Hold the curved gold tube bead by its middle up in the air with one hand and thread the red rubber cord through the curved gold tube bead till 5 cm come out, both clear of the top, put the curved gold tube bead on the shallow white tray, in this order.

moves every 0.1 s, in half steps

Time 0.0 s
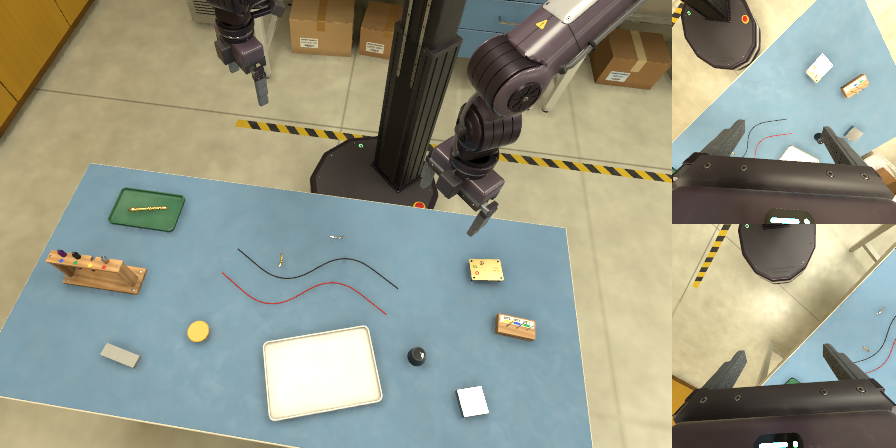C561 R452668426500600500560500420110e483638508 L550663348500600500560500420110e598544377

R502498504 L502498504
R502504504 L502504504
R499518503e498516496 L502518504e501524497
R499536503e498534496 L500532504e499540498
R499544503e498542496 L500542504e499550498
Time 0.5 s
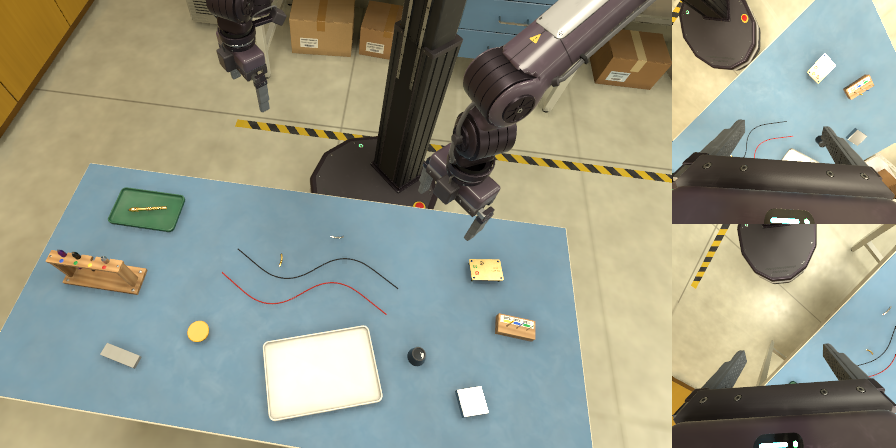C561 R452673426500600500560500420110e483642508 L550669349500600500560500420110e598548376

R501542502e499540498 L501542502e501550497
R502536504e498538496 L501536502e500542500
R502522504e497532495 L502522504e498528501
hold
hold
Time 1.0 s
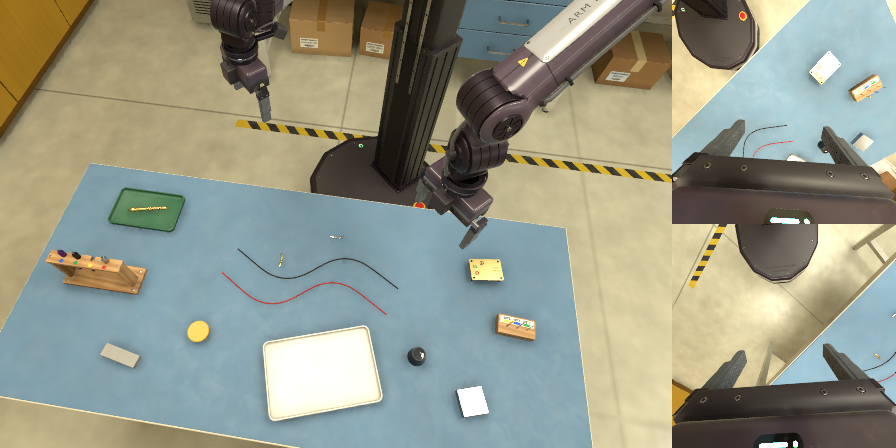C561 R452680426500600500560500420110e483651508 L550676348500600500560500420110e598556377

hold
hold
L501498502
R497498499497492508460 L496502500500490500460
R493492495494474525460 L487510495500466500460
R490484489491460537460 L475518490498452501460
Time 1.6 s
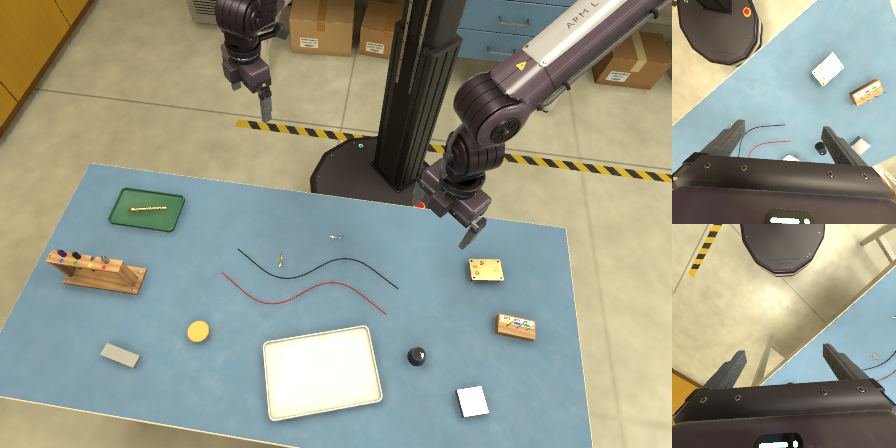C561 R452679425491600498566504425109e481651510 L548677348500600500569500427110e598560376

R491480482491460537500 L467526487498452501500
R492478479492464535460 L465530483500454500460
R491476476493462537460 L464534480499452498460e508672507
R491472471490458540460 L460540481499448498460e479656508
R493468470489454543500 L449542482500446500470
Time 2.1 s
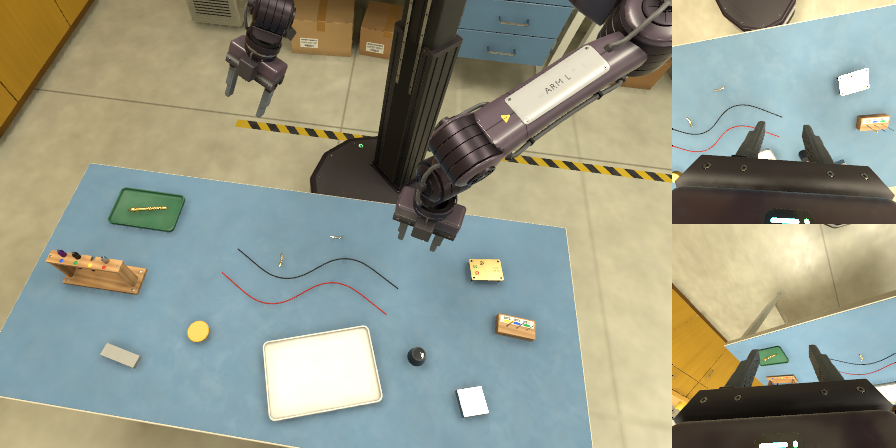C561 R449673418459589481584528454070e463647516 L538686342500600500594500467045e599594375

R493466472491454542500 L451542481500444500500
R493466470491454542500 L453544480497446499500
R496466469489454543500 L455544479497446499500
R499468470489456543500 L457546480498444501500
R501468469491456542500 L460546481498446501500
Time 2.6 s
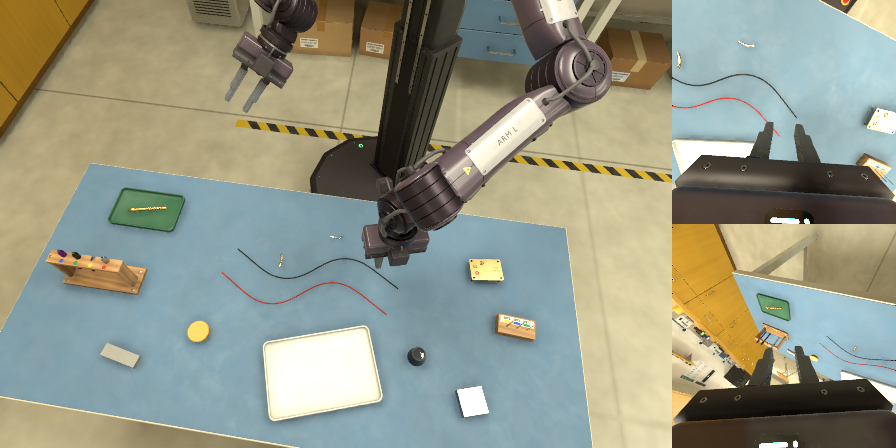C561 R448664409441565452578561486030e436626515 L525699336500600500598500519030e584614376

R503466470493456541500 L463548482500446500500
R503466470491454542500e449358444 L465550481498444501500
R504468471491454542500e474348431 L469550486497446499500
R505472478491456542500 L475544490497448499500
R503476483493462537500 L481536493498452501500
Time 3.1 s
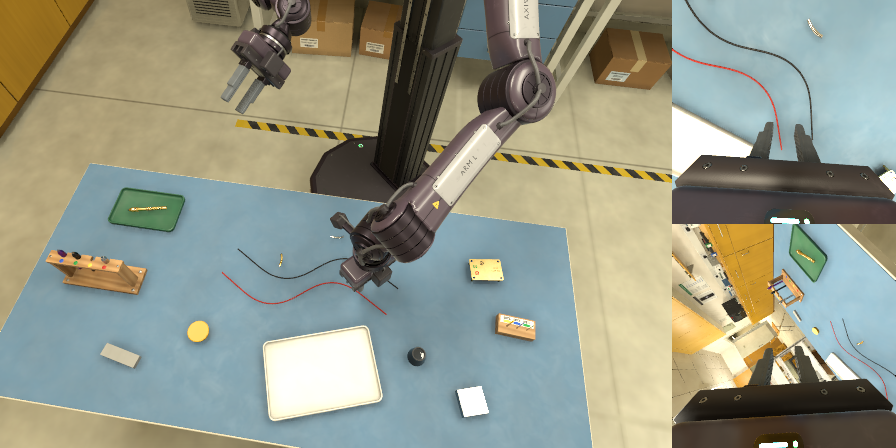C561 R449656400448537423549587508030e425585495 L515713331501600500576499565030e570623378

R499482489494470529500 L489526496498462501500
R500488496496480520500 L496514500498476501500
hold
hold
hold
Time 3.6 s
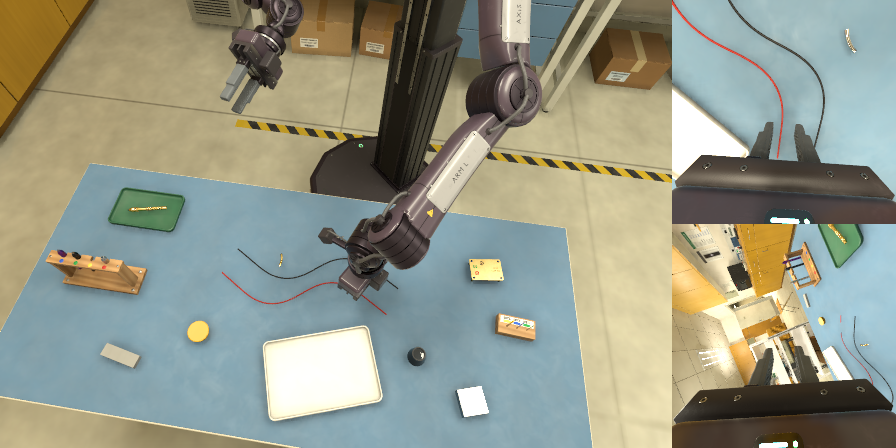C561 R449653398456527415534593512030e433569484 L514717330500600500561500579030e567625379

hold
hold
hold
R503498505 L504496503
hold
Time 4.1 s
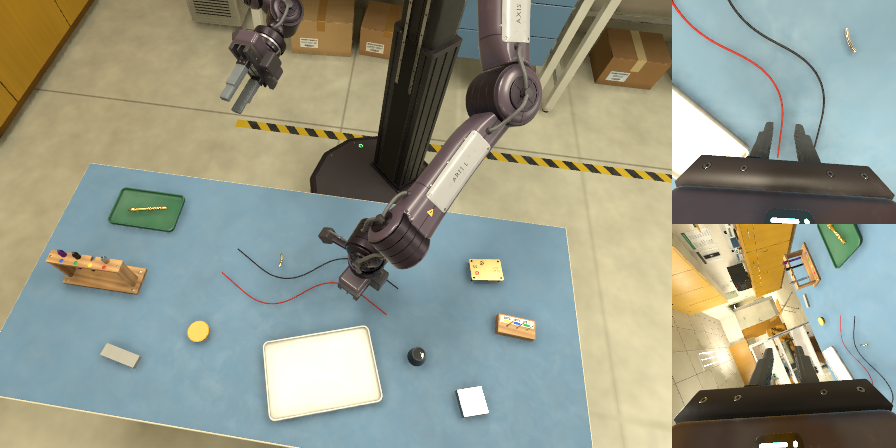C561 R449653398455527415534593512030e433569484 L514717330500600500561500579030e567625379

hold
L500498504500500500496
L500500504
L499504503e485508505
L499508503500498500496e482512509
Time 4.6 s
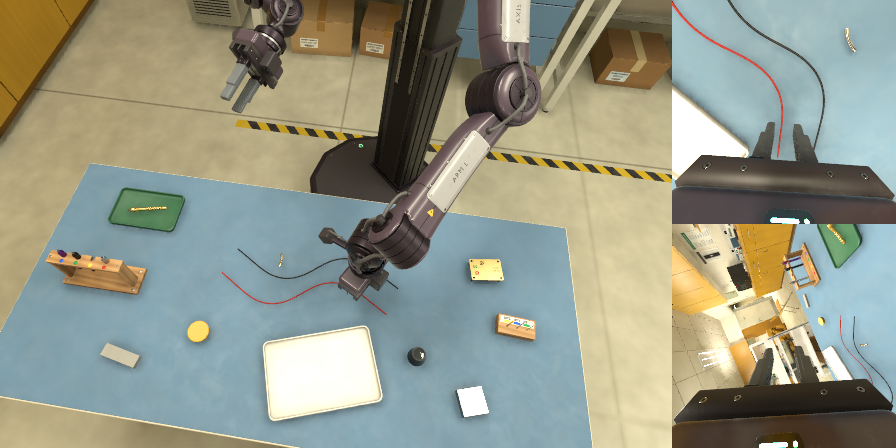C561 R449653398455527415534593512030e433569484 L514718330500600500561500579026e566626379

L500510504e483508506
L499508503500500500496e484506503
L498508501e484506503
L499508503499498498500
L499508503
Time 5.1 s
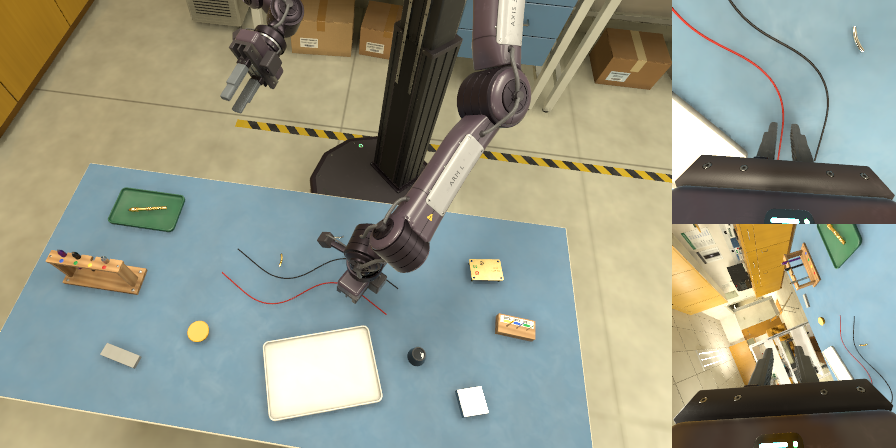C561 R449653398455527415534593512030e433569484 L514721330501600501560499580018e564628381

L499508503
L502508504e490508507
L502508504500500500497
L502510504
L499508503
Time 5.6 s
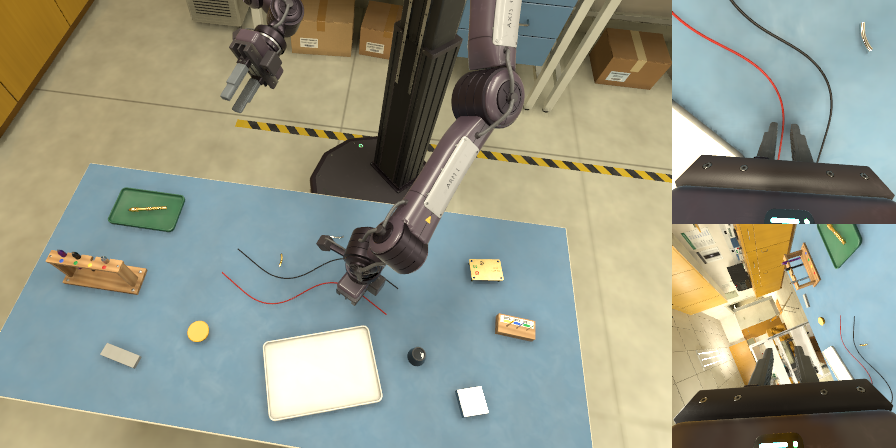C561 R449653398455527415534593512030e433569484 L513724330501600501560499580018e562629382

L502498504
hold
L501498502
hold
hold
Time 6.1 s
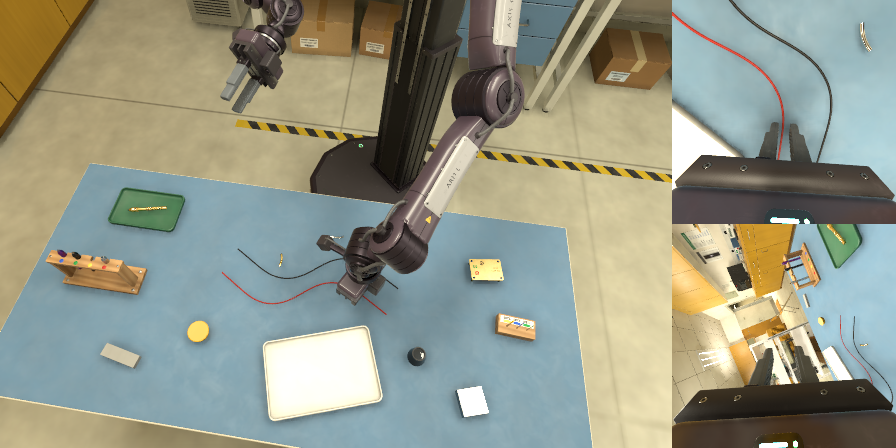C561 R449653398455527415534593512030e433569484 L513724330501600501560499580015e562629382

hold
L501498502500500500496
hold
L501498502498500501500
hold
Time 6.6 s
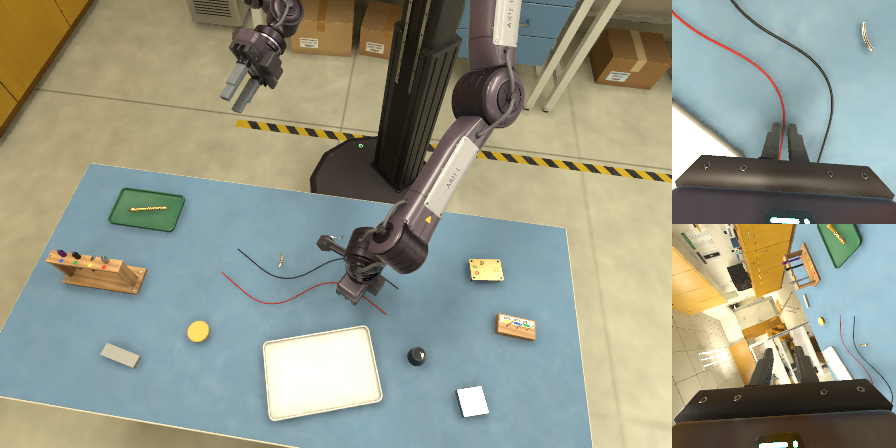C561 R449653398455527415534593512030e433569484 L513724330501600500560499580011e562629382

L502498504500500500497
hold
L500498504500500500497
hold
hold
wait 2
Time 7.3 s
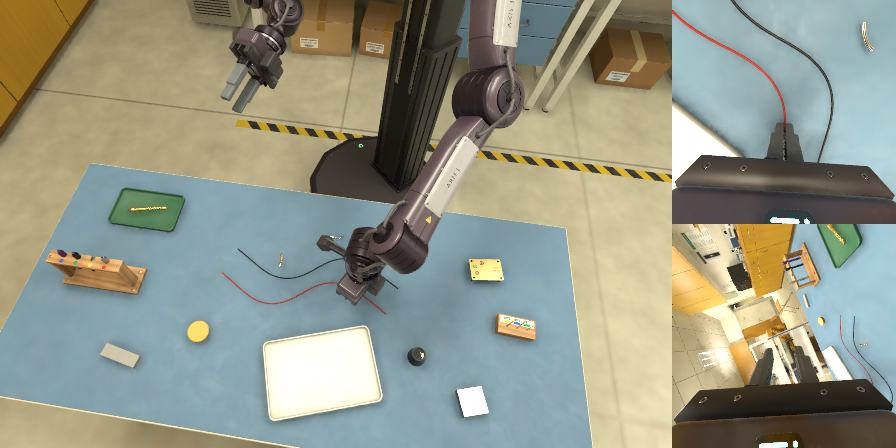C561 R449653398455527415534593512030e433569484 L513724330501600500560499580002e562629382

R502492495499498503500 L500476504
R506488484499494507500e501504497 L496452506498502501500e509504505
R511484477497486512500e489532510 L495440504498510505500e513510509
R511482477496482515500e483544515 L495440507500518509500e515508508
R506482480496480520500e488534512 L494436505498520510500
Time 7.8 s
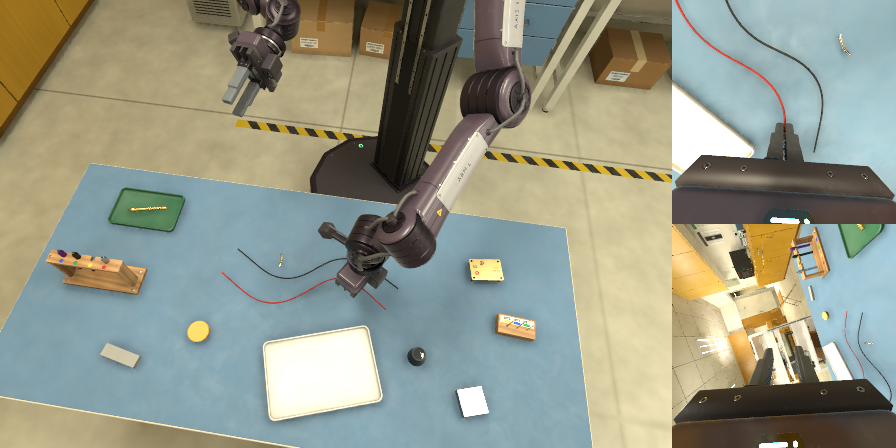C561 R451650393461523411525596513030e431573485 L512713330497600500566502575002e567631384

R511478472494474525500e496526506 L487426506497526512500
R518476463492470530497e498522501 L482410504495532518500e531472481
R520474459491466533500e501516497 L480398505495536518500e546442462
R524474458491464533500e503510496 L481396511495538518500e547426455
R525478459493464532500e503506496 L478398515496538520500e539428461
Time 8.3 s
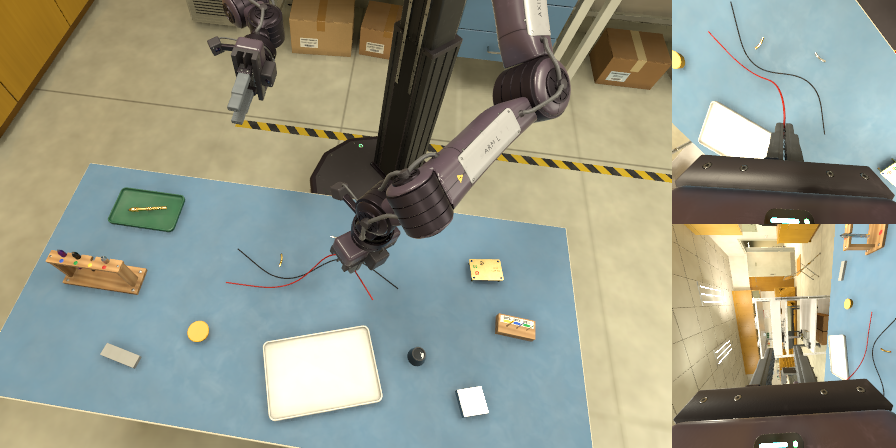C561 R455644382484509402494599510027e431578485 L507688331482598498584517552002e578620378

R526480461493464532500e501510497 L473398517498538519500e527434469
R526480461493466532500e500516500 L468396517498538519500e516440473
R526482461493466532500e502518499 L464400517496538520500e506446475
R528486460493464532500e505520496 L458404520496538520500e499452479
R532488460494464534500e507522492 L453404522496538520500e490454478
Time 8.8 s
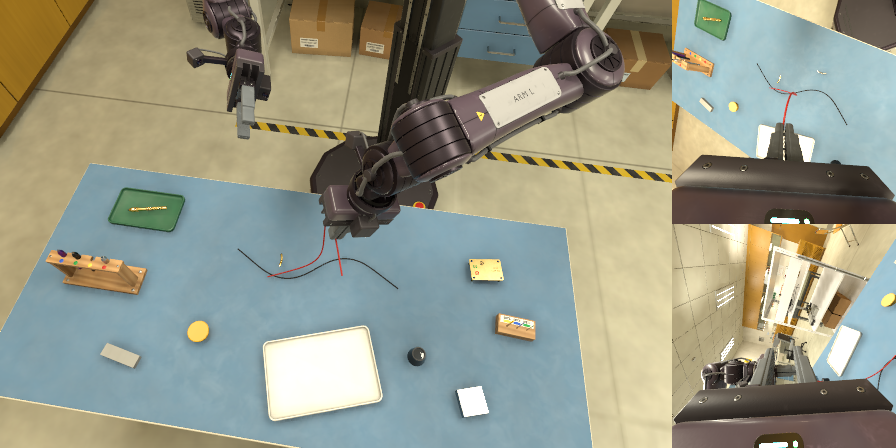C561 R462640370516502401462593496027e432581485 L498661335465593504592534518002e584604371

R533490462494466534500e510524489 L444410527496538520500e480462481
R534494464493466532500e515526484 L437418530496538520500e469468482
R533498467493464532500e519528480 L434430534496538520500e460476481
R531500472493464532500e521528479 L432444535496538520500e456482483
R526500481493466532500e521524479 L441460530495538518500e464484489
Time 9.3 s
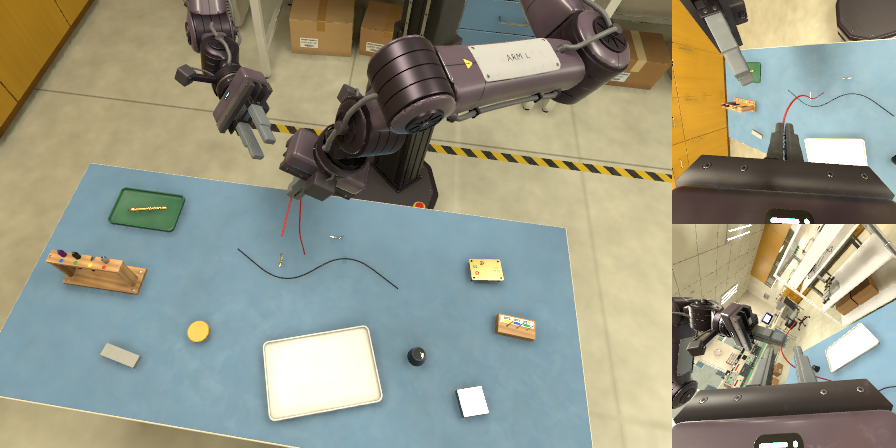C561 R471639359546506412440576474027e435588480 L481641343452586516585550484002e577595366

R522502490494466534500e520520482 L456474523495536518500e473482491
R514500498494474525500e515516486 L475486517496526515500e484488494
hold
R504498505499498503500 L503496505499502503500
hold
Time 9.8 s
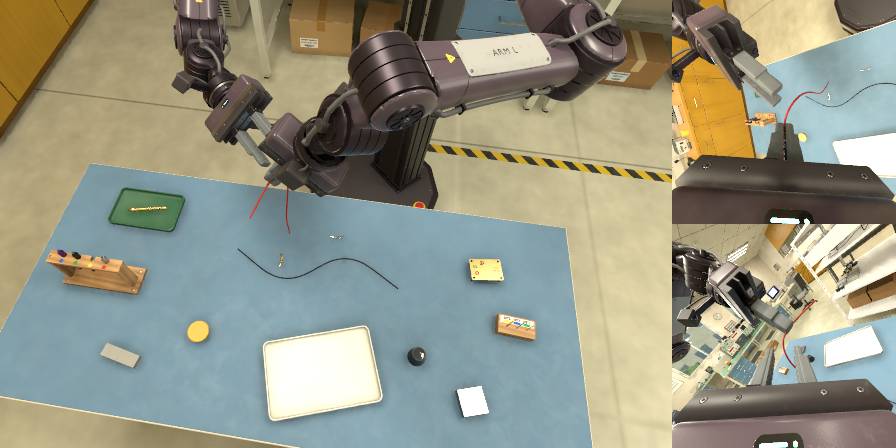C561 R474640357560512421434563460027e438590478 L474638346447582523575558467002e575592365

L500498504500500500500
hold
hold
R498498505
hold
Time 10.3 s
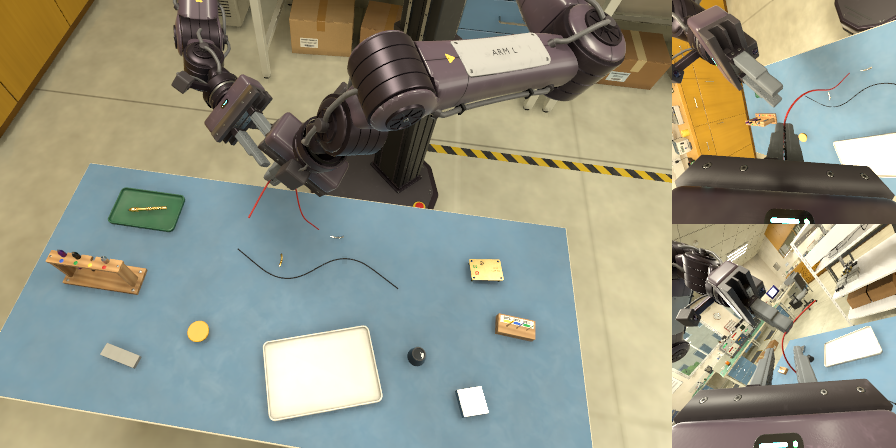C561 R474640357560512421434563460027e438590478 L474638346447582523575558467002e575592365

hold
hold
hold
hold
hold
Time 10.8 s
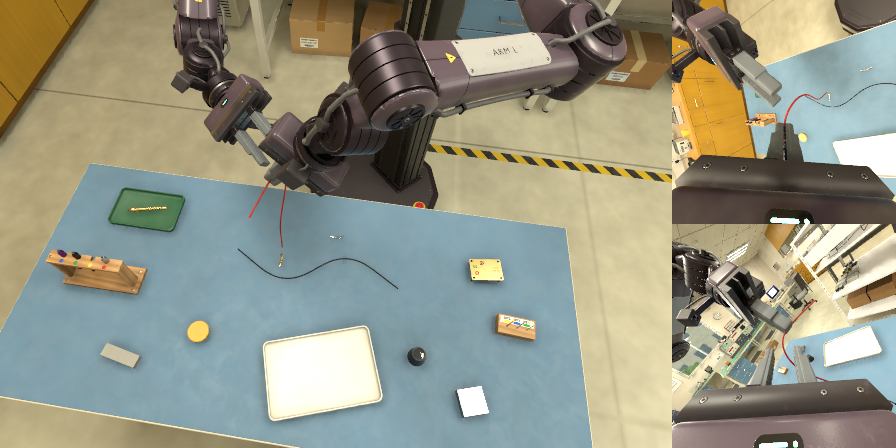C561 R473640357560512421434563460027e438590478 L474638346447582523575558467002e575592365

hold
hold
hold
hold
hold
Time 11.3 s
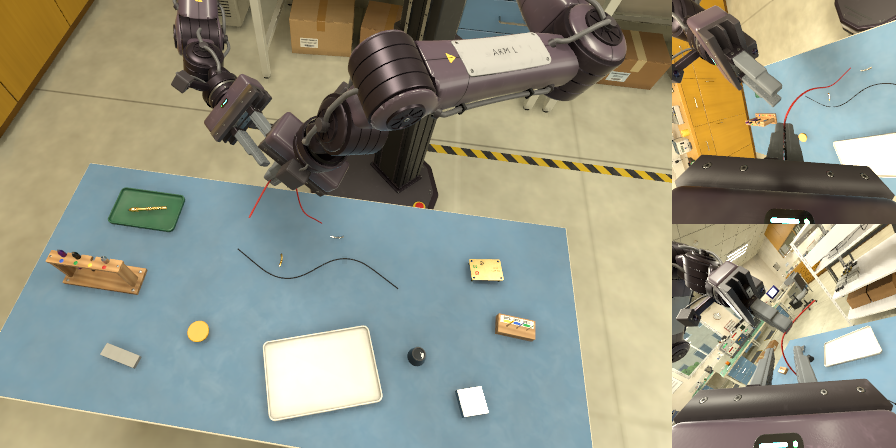C561 R474640357560512421434563460027e438590478 L474638346447582523575558467002e575592365

hold
hold
hold
hold
hold
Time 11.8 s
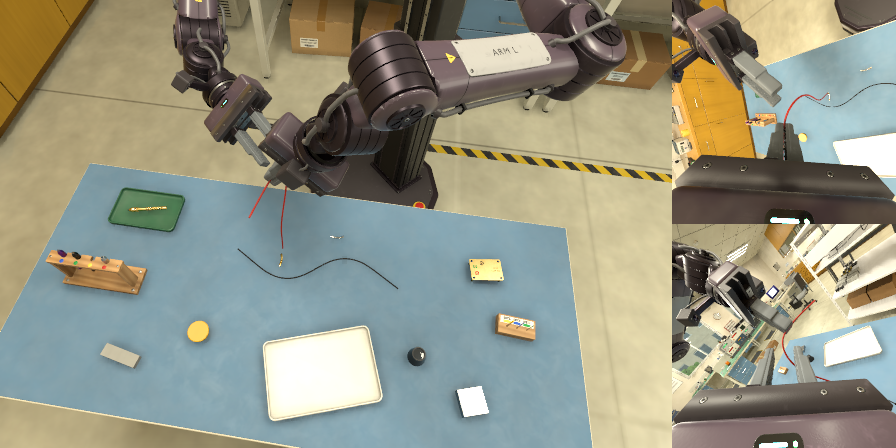C561 R474640357560512421434563460027e438590478 L474638346447582523575558467002e575592365

hold
hold
hold
hold
hold
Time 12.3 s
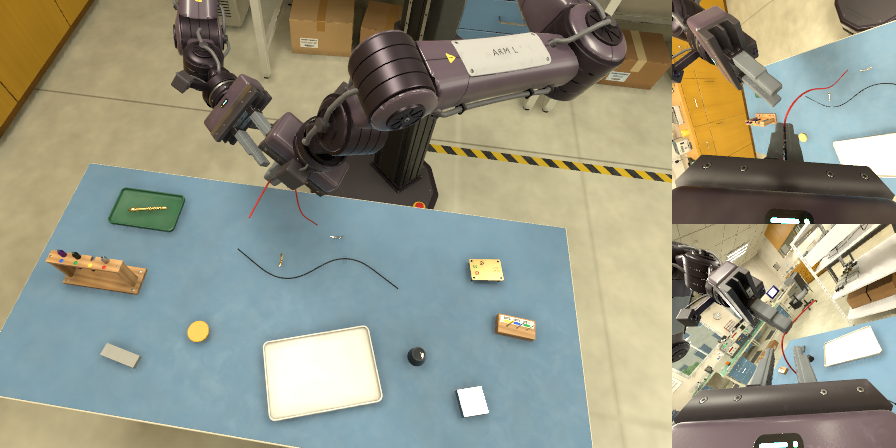C561 R474640357560512421434563460027e438590478 L474638346447582523575558467002e575592365

hold
hold
hold
hold
hold
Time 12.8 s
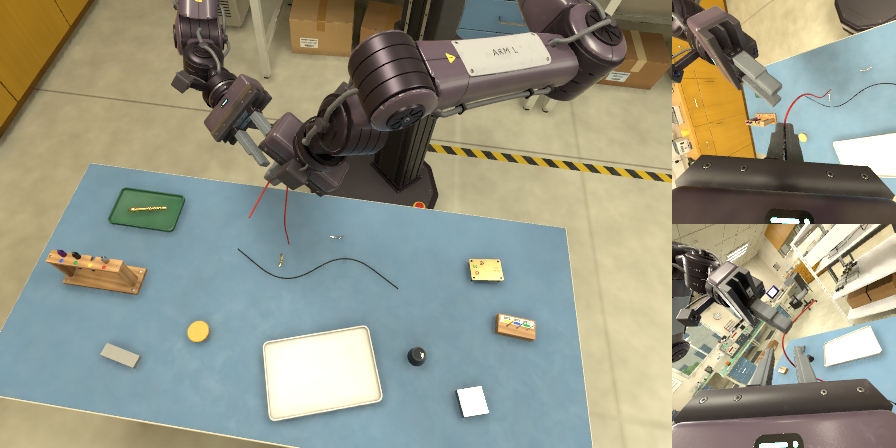C561 R474640357560512421434563460027e438590478 L474638346447582523575558467002e575592365

hold
hold
hold
hold
hold
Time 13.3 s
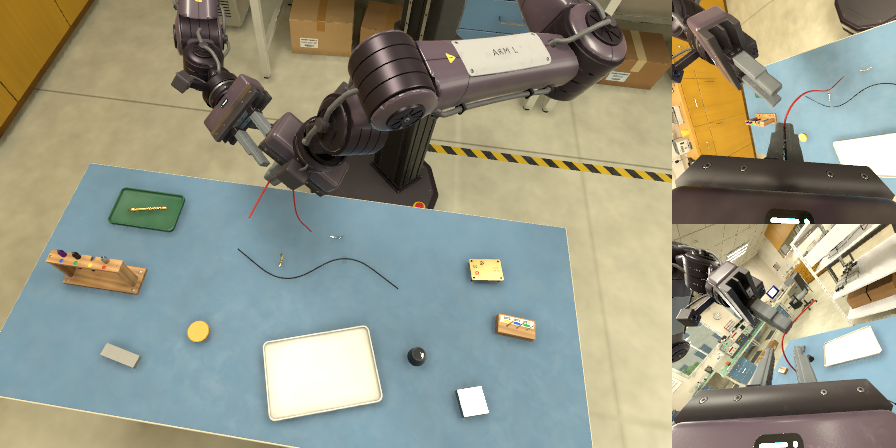C561 R474640357560512421434563460027e438590478 L474638346447582523575558467002e575592365

hold
hold
hold
hold
hold
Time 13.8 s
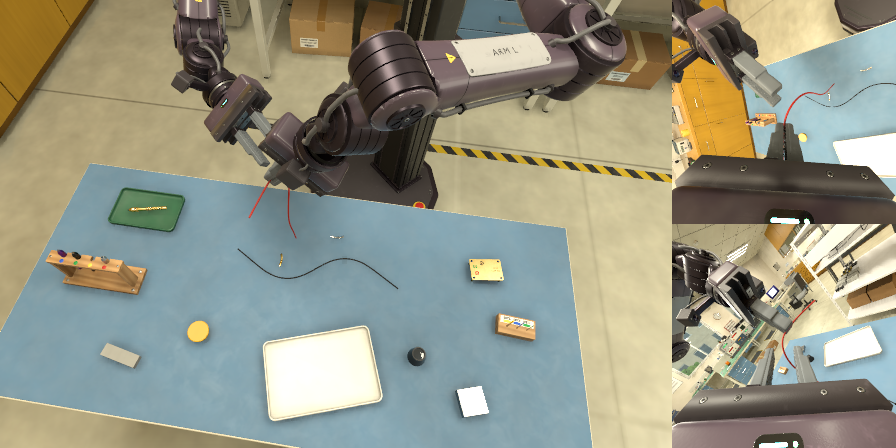C561 R474640357560512421434563460027e438590478 L474638346447582523575558467002e575592365

hold
hold
hold
hold
hold
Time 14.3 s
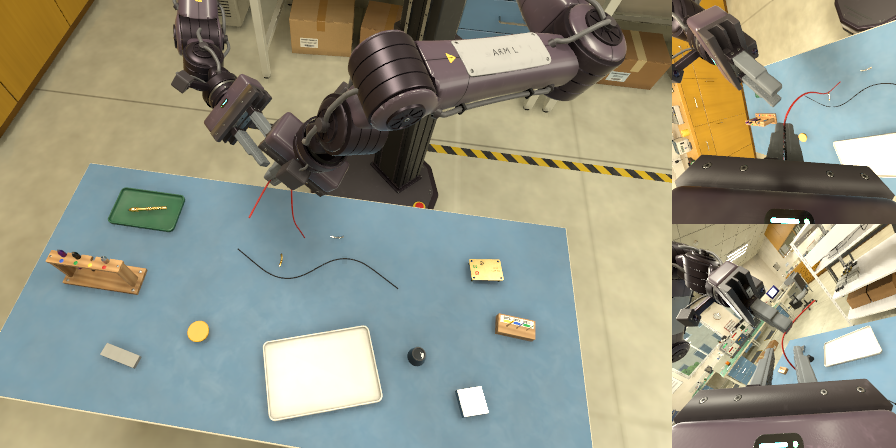C561 R474640357560512421434563460027e438590478 L474638346447582523575558467002e575592365

hold
hold
hold
hold
hold
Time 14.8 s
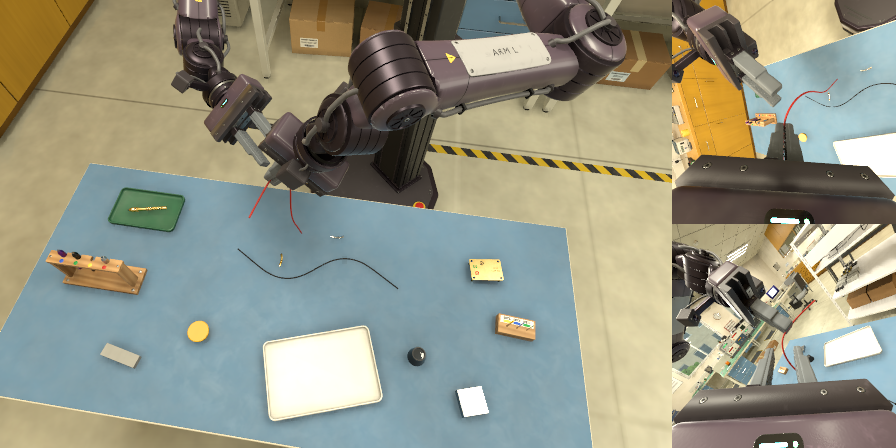C561 R474640357560512421434563460027e438590478 L474638346447582523575558467002e575592365

hold
hold
hold
hold
hold
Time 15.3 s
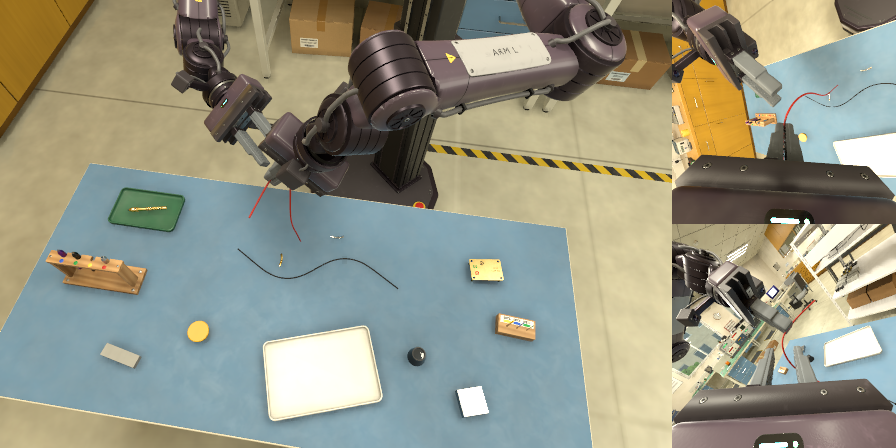C561 R474640357560512421434563460027e438590478 L474638346447582523575558467002e575592365

hold
hold
hold
hold
hold
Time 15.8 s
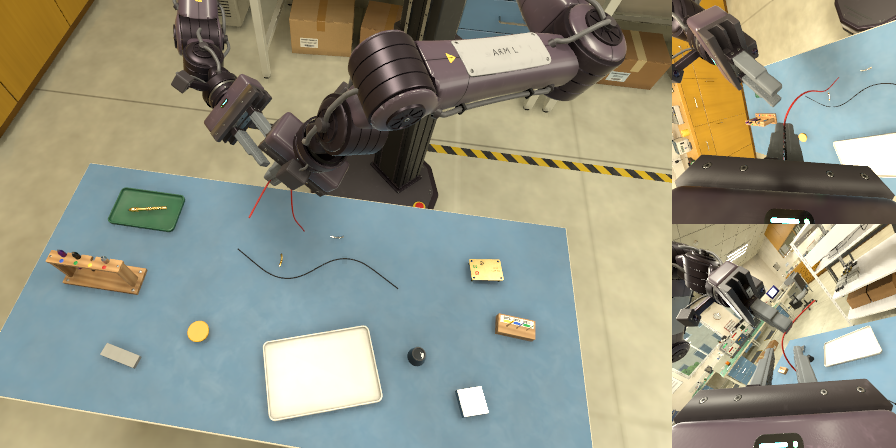C561 R474640357560512421434563460027e438590478 L474638346447582523575558467002e575592365

hold
hold
hold
hold
hold
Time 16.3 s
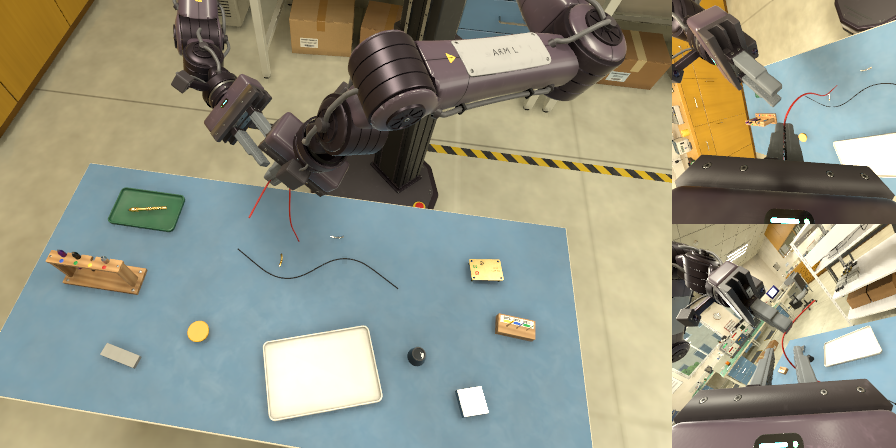C561 R474640357560512421434563460027e438590478 L474638346447582523575558467002e575592365

hold
hold
hold
hold
hold
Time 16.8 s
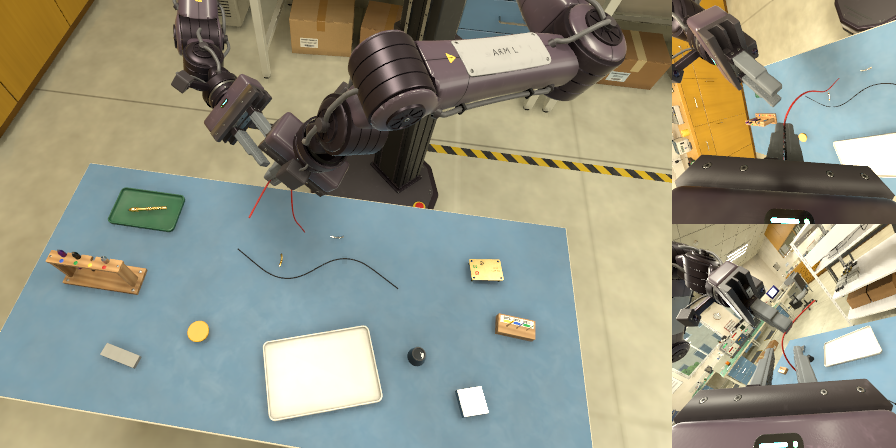C561 R474640357560512421434563460027e438590478 L474638346447582523575558467002e575592365

hold
hold
hold
hold
hold
